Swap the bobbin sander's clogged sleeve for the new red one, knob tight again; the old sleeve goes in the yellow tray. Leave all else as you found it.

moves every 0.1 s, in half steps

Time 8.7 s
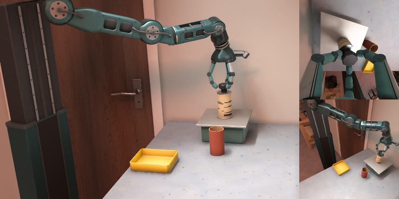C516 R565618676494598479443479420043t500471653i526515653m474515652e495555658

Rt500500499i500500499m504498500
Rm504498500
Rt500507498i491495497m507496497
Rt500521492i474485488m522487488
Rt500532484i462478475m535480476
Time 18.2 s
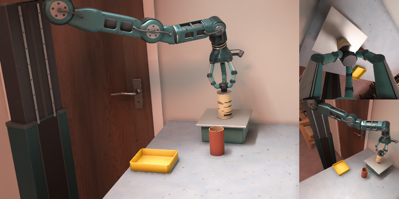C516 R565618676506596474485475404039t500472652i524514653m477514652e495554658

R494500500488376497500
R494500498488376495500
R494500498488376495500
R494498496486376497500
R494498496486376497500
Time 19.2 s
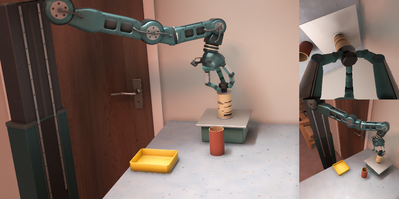C516 R565618676534592517581462544037t500474651i524514652m476514653e495555658

R500496496486376495500
R502496496486376493500
R502496496484376493500
R504494496484376493500i479489490m522489489
R504494498486376493500
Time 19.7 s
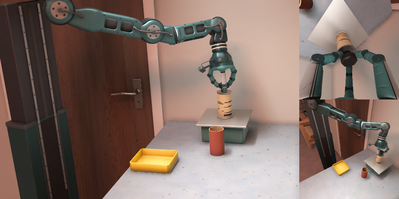C516 R565618676508594532495468595037t500473651i523513651m476514653e495554658

R506494500486374493500i480490491m522489489
R506494500486376493500
R504494502486376491500i480490492m522488489
R504496504488376491500i481490492m522488489
R504496504488378491500t500515494i481491492m522488489
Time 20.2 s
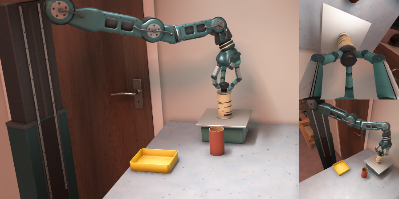C516 R565618676482597515412477541038t500472652i522513651m476514652e496553658

R504496504490394491500i481491492m522488489
R504496504494418494500t500516493i481491492m521488489
R504496502498454494500i481491493
Ri481491492m520489490
Ri481490492
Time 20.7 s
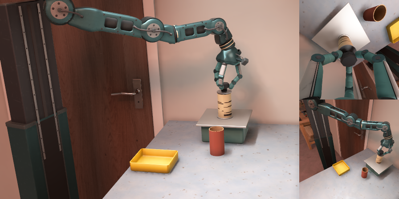C516 R565618676480598501402480496038t500471652i523513651m477513652e496553658

R504496500502500496500
hold
hold
R502496500502502496500t500513495i486493495m516491493
R502496500502506496500t500504499i495497499m506497499
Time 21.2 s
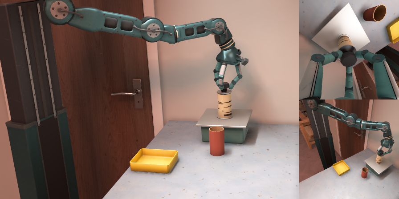C516 R565618676480598501402480496038t500471653i523513651m477514652e496553658

R502496500502510496500t500499500i501500500m499500500
R502496500502518496500t500499500
R502498498504538498500t500498499i501501499m499501499
R502498498506562500500i502501500m499501500
R500500498510590503500t500496499i505503500m496502499
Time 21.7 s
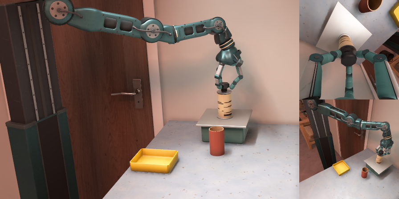C516 R565618675482598511406480529044t500468652i525514651m473515652e495554658

R498500498512610503500t500496500i505503501m496502500
R498500496512622503500t500497500
R496500496512624503500
R494500498512624503500
R494500500512624505500i501501500
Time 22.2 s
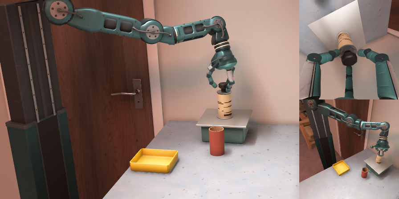C516 R565618675504595531479471593053t500465652i529517652m470517652e495555658

R494500502512624505500
R496500502512624505500
R494502502512622505500
R496498502512622503500
R496500502512624503500
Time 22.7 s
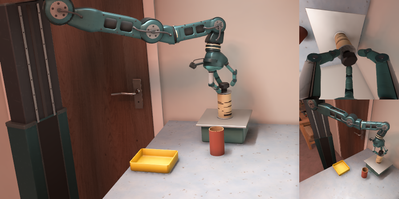C516 R565618676532593520572462558053t500465652i530517652m470517652e495554658

R498498504512624503500
R498500504512624505500
R500500504512624505500
R502500502512624505500
R502498502512622503500
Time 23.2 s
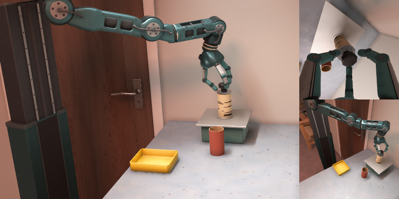C516 R565618676535593489584464458053t500465652i530517652m470517652e496553658

R502498502512624503500
R502502502514624503500
R506500502514624503500
R506500500512624503500
R506498500512624503500
